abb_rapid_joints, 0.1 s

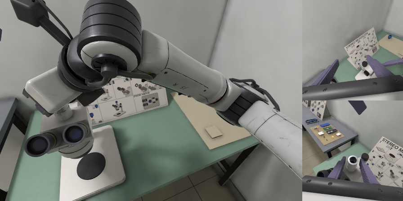R joints 75 5 -58 113 -129 87 39, 437 154 1027, 47 61 -64, 80 -60 1, 51. L joints 95 66 -46 110 -89 88 21, 504 272 1164, 69 -32 -65, -42 -91 0, 103. Torso joints 269. Base. Camera 153 -15 1246, 74 -13 -66, -18 -98 0
T_ROB_R: MoveAbsJ [75.5,4.8,-57.6,112.6,-128.7,87.2,39.2], vmax, fine, tool0;
T_ROB_R: g_MoveTo 50.9;
T_ROB_L: MoveAbsJ [94.7,65.8,-46.0,110.3,-88.7,87.9,21.4], vmax, fine, tool0;
T_ROB_L: g_MoveTo 102.7;
Set_torso [269.3];
Set_base [0.0,0.0,0.0];

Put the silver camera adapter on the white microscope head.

T_ROB_R: MoveAbsJ [75.5,4.8,-57.5,112.7,-128.7,87.3,39.2], vmax, fine, tool0;
T_ROB_R: g_MoveTo 56.4;
Set_base [0.1,0.1,0.0];
